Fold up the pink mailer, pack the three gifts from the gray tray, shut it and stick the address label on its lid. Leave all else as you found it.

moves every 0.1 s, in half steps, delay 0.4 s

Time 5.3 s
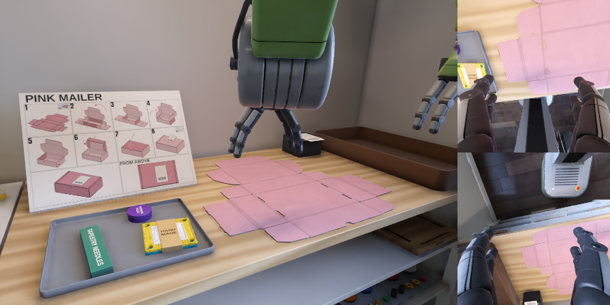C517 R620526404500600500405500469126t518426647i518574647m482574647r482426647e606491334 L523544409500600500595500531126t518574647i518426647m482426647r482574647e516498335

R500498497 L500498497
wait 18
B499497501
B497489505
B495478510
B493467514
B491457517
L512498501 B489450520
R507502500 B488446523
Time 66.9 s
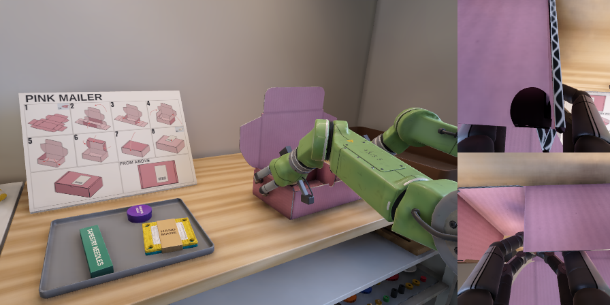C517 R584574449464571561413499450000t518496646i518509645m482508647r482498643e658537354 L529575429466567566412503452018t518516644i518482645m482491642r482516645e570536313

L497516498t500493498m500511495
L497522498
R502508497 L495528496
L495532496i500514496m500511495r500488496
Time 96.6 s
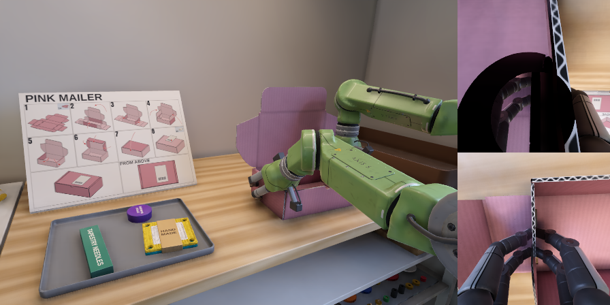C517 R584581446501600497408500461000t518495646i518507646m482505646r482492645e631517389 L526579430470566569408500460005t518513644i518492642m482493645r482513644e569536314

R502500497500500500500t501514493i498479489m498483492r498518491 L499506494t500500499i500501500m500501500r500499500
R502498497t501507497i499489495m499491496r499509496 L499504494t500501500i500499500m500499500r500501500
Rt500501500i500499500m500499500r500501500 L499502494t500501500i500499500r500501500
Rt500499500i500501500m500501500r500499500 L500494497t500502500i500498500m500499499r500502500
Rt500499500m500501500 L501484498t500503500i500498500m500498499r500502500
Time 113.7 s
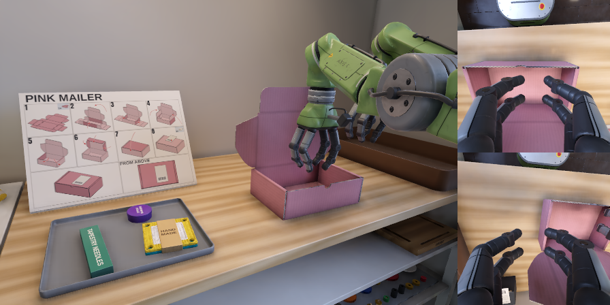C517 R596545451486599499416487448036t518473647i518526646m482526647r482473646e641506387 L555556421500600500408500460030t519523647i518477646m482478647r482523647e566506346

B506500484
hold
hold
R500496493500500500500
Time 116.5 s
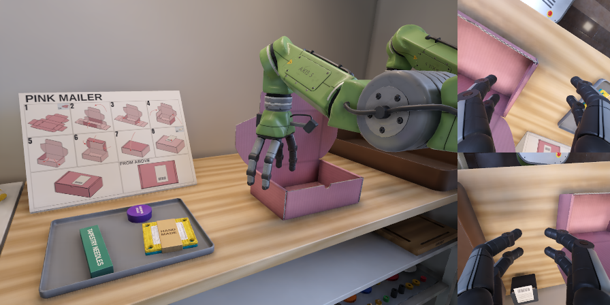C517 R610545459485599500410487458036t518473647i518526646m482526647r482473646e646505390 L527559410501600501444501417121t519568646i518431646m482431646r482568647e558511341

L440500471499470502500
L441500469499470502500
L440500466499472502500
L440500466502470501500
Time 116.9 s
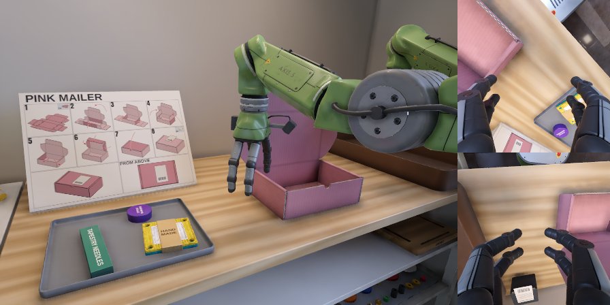C517 R610545459485599500410487458036t518473647i518526646m482526647r482473646e646505390 L514560404501600500464501407121t519568646i518431646m482431646r482568647e555511340

L442500467502470501500
L442502467499472502500
L442502467499472502500
L442500467500470503500
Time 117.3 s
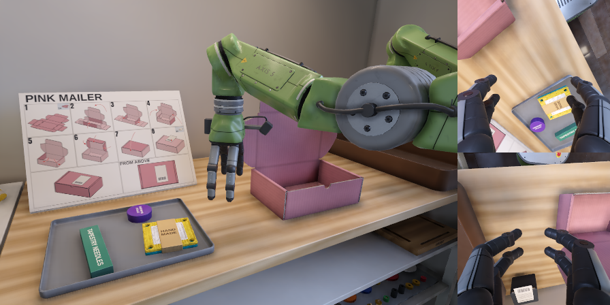C517 R610545459485599500410487458036t518473647i518526646m482526647r482473646e646505390 L498560397501600500489500401121t519568646i518431646m482431646r482568647e549510340

L440500466500470503500
L440500466500470500500
L446506468500472500500
L461524476500480503500
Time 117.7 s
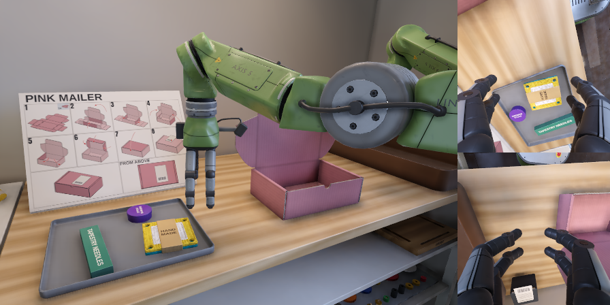C517 R610545459486599500410487458036t518473647i518526646m482526647r482473646e646505390 L485561389500600500511500401121t519568646i518431646m482431646r482568647e544509340

L478540486500488503500
L492530494
Le492548504
hold
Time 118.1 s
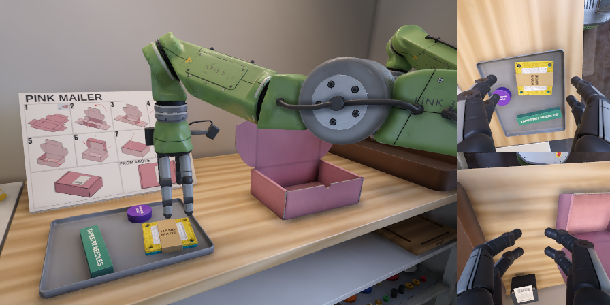C517 R609545459486599500410487458036t518473647i518526646m482526647r482473646e646505390 L474563383501600500531500405121t519568646i518431646m482431646r482568647e537509340

L503498500
L501502498
L501520498
L501540498
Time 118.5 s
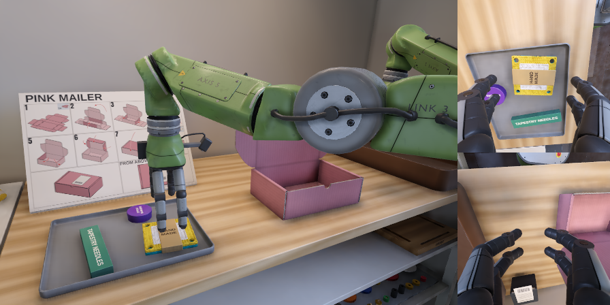C517 R609545459486599500410487458036t518473647i518526646m482526647r482473646e646505390 L472567382500600500533500405121t519568646i518431646m482431646r482568647e537510340

L501550498
L500550500
L501542498
L504532498
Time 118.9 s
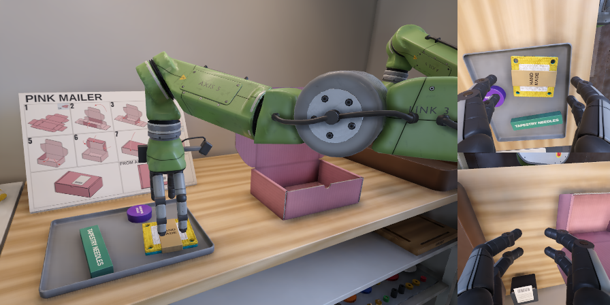C517 R610545459486599500410487458036t518473647i518526646m482526647r482473646e646505390 L472572382500600500533500405121t519568646i518431646m482431646r482568647e537513340

L504516498
hold
hold
Lt500495500i500503500m500503500r500497500
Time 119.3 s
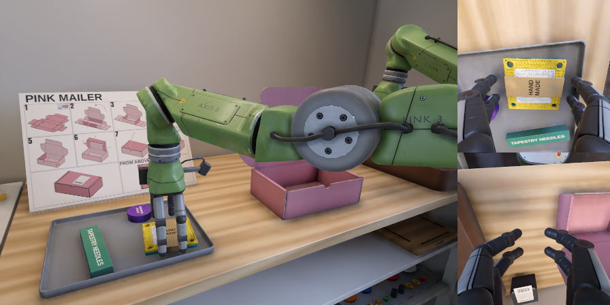C517 R609545459486599500410487458036t518473647i518526646m482526647r482473646e646505390 L472582382500600500533500405121t519568646i518431646m482431646r482568647e537517340

Lt500490500i500509500m500509500r500491500
Lt500487500i500512500m500512500r500488500
Li500512500m500512500r500488500
Lt500495500i500505500m500505500r500495500
Lt500507500i500501500m500501500r500499500
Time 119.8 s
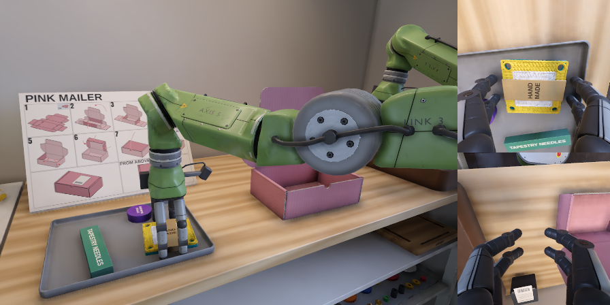C517 R610545459486599500410487458036t518473647i518526646m482526647r482473646e646505390 L472582382500600500533500405116t519565646i518433647m482433647r482566647e537517340

Lt500500502i500511501m500511501r500489501
Lt500491502i500523501m500522501r500477501
Lt500482501i500530499m500530499r500469499
Lt500484501i500528499m500528499r500468499
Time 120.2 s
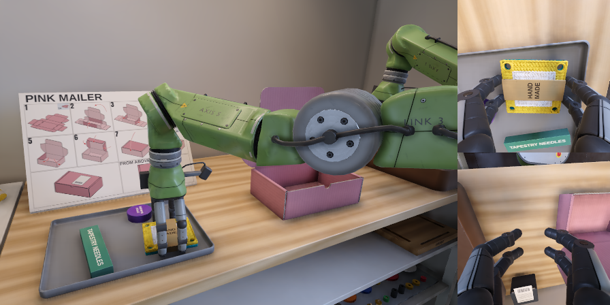C517 R610545459486599500410487458036t518473647i518526646m482526647r482473646e646505390 L472582382500600500533500405100t519558646i518442646m482443646r482558646e537517340

L501498498
L501484498
L501466498
L503440500
L503424500
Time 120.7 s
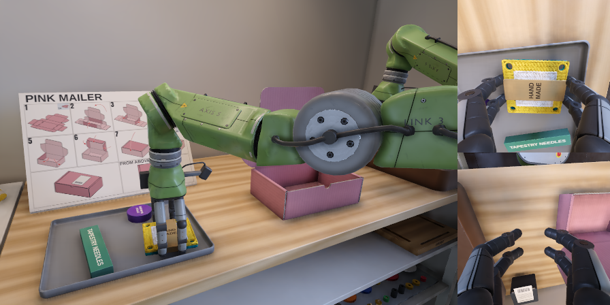C517 R610545459486599500410487458036t518473647i518526646m482526647r482473646e646505390 L472582382500600500533500405095t519557647i518446647m482446647r482557646e537517340

L501446498
L501480498
hold
hold
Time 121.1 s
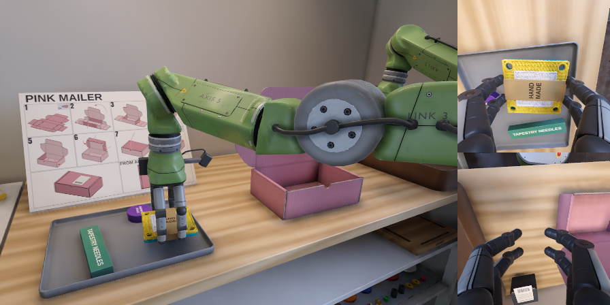C517 R609545459486599500410487458036t518473647i518526646m482526647r482473646e646505390 L472573382500600501533501405095t519558647i518446647m482446647r482557646e537514339

L523472509500512500500
L549448518500526500500e523494502
L573458529500538500500
L590480539498546499500
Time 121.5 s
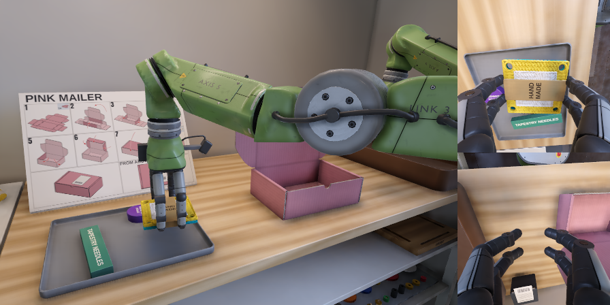C517 R609545459486599500410487458036t518473647i518526646m482526647r482473646e646505390 L472569382500600500533500405095t519558647i518446647m482446647r482557646e537511340

L600490543498550499500
L598494542501550498500
L598494542501552498500
L598494542500552497500
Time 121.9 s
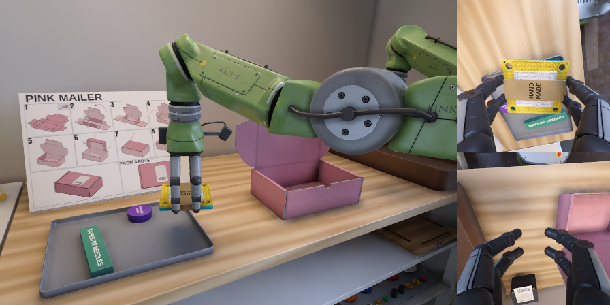C517 R610545459486599500410487458036t518473647i518526646m482526647r482473646e646506390 L484561388499600500511500401095t519558647i518446647m482446647r482557646e542510339

L599496540500552497500
L599498540500552497500
L600498543501552498500
L598498542500552500500
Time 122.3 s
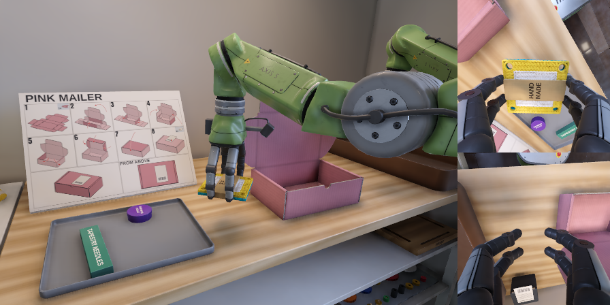C517 R610545459486599500410487458036t518473647i518526646m482526647r482473646e646506390 L507560399499600500469500405095t519558647i518446647m482446647r482557646e553512338

L599498540500552500500
L598500542500550497500
L595500547500546497500
L588500552501542498500
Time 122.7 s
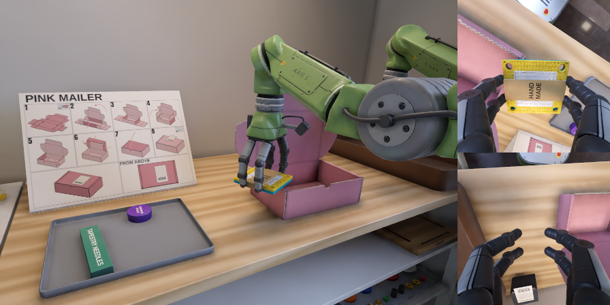C517 R610545459486599500410487458036t518473647i518526646m482526647r482473646e646506390 L526559407499600500439500421095t519558647i518446647m482446647r482557646e558513339

L578502567501530498500
L563508576501516498500
L549528575
L534554565503502500500
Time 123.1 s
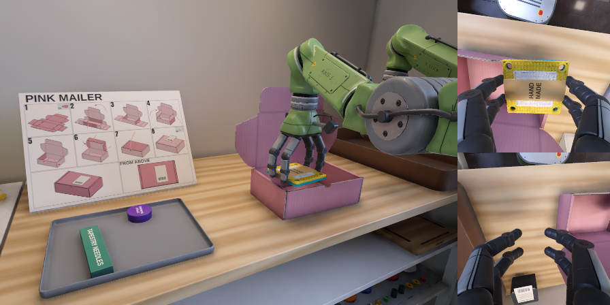C517 R610545459486599500410487458036t518473647i518526646m482526647r482473646e646506390 L548559419499600500413499451095t519558647i518446647m482446647r482557646e563513345

L517578537
L506590512504500498500
L498574499
L497544498
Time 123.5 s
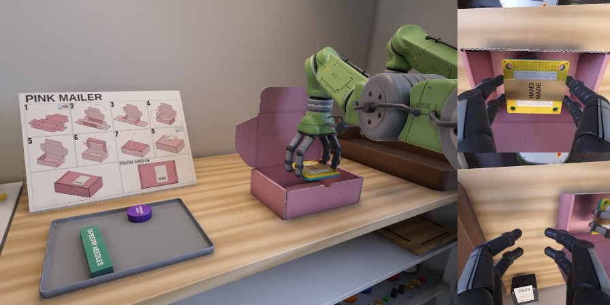C517 R610545459486599500410487458036t518473647i518526646m482526647r482473646e646506390 L559566436499600499409499459095t519558647i518446647m482446647r482557646e565513360

L498520496
hold
hold
hold
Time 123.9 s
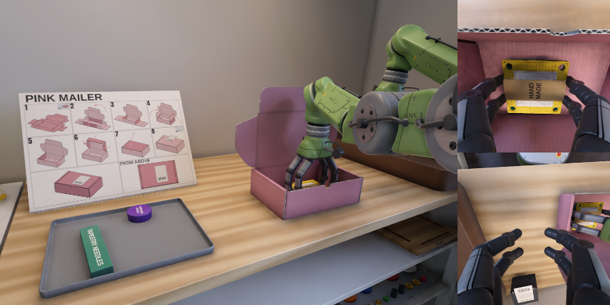C517 R610545459485599500410487458036t518473647i518526646m482526647r482473646e646506390 L560581437500600499409500459095t519558647i518446647m482446647r482557646e565519361

Le500540507
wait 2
L498498496
hold
Le500538507
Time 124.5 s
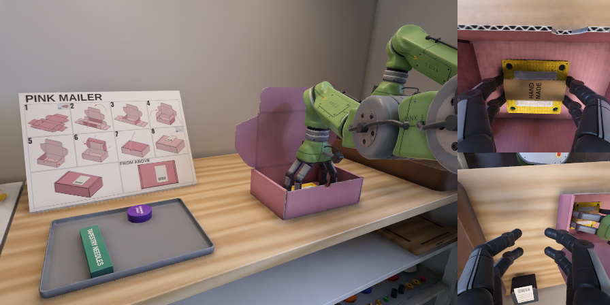C517 R610545459485599500410487458036t518473647i518526646m482526647r482473646e646506390 L560582437500600500409500459095t519558647i518446647m482446647r482557646e565520360

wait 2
Lt500493501i500514500m500514500r500484501
Lt501500500i500500501m500500501r500500501
Lt500501500i500499500m500499500r500501500
Lt500501500i500499500m500499500r500501500
Lt500502500i500499500m500499500r500501500
Lt500503500i500498500m500498500r500502500
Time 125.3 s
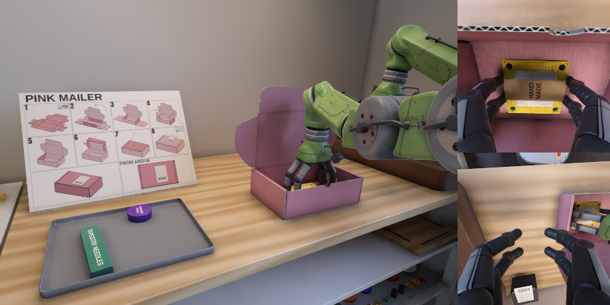C517 R610545459485599500410487458036t518473647i518526646m482526647r482473646e646506390 L560582437500600500409500459096t519558647i518446647m482446647r482558646e565520360

Lt500503500i500497500m500497500r500503500
Lt500501500i500496500m500496500r500502500
Lr500501500
Lt499499499r500499500
L501488498
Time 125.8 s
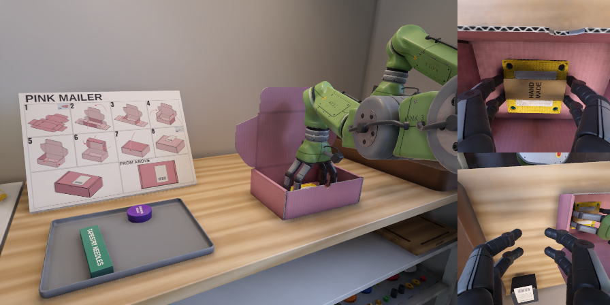C517 R610545459485599500410487458036t518473647i518526646m482526647r482473646e646506390 L560582437500600500409500459103t519562647i518443647m482443647r482561646e565520360

L501470498
L500444497
L498416496
L488410479
L471426452
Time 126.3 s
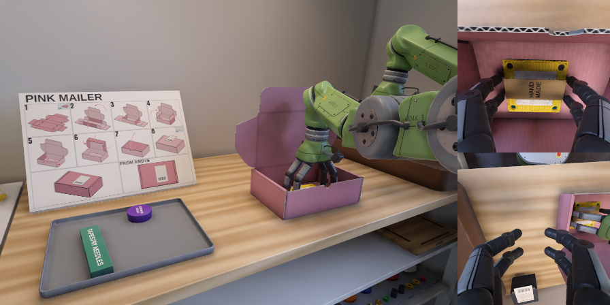C517 R610545459485599500410487458036t518473647i518526646m482526647r482473646e646506390 L560581437500600500409500459106t518562647i518440647m482440647r482562646e565520360

L454454431t500493500i500504499m500504499r500493500e488494452
Re499498502 L437478424t500488500i500510499m500510499r500488500e485516449
L422492428t500488500i500511500m500511500r500487500
L412498441i500511500m500511500r500494500
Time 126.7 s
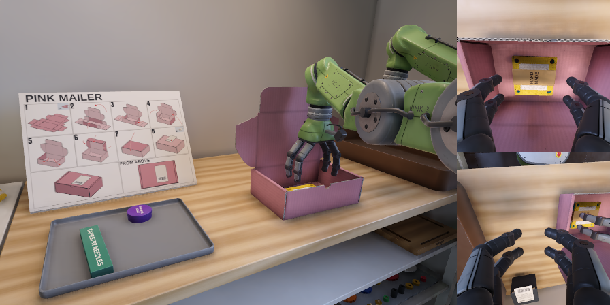C517 R610545459485599500410487458036t518473647i518526646m482526647r482473646e646506390 L558564434500600501409501459106t518562646i518439647m482440647r482561646e564512355

L406500449t500496500i500506500m500506500r500494500
L404500455t500496500i500504500m500504500
L403500456t500502500i500507500m500507500r500491500
L403500456i500501500m500501500r500499500
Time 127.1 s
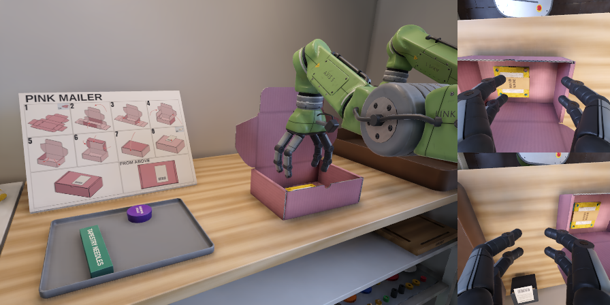C517 R610545459485599500410487458036t518473647i518526646m482526647r482473646e646505390 L546559420500600502409501459087t518551646i518448646m482448646r482551646e562515346

L402500461t500502500i500501500m500501500r500500501
L399500468t500496500i500498500m500498500r500503500
L397500479r500501500
L395500490
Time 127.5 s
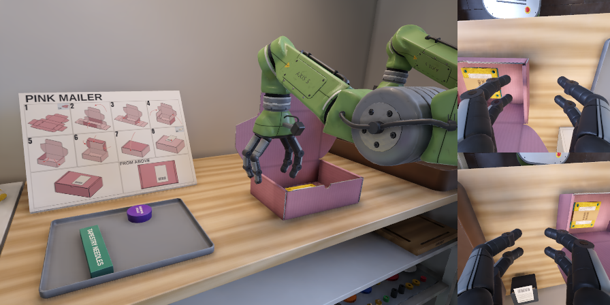C517 R610545459485599500410487458036t518473647i518526646m482526647r482473646e646505390 L523559409501600501409501459075t518548646i518457646m482457646r482543646e556516342

L395500495
L395502498
L395502498
L395500498
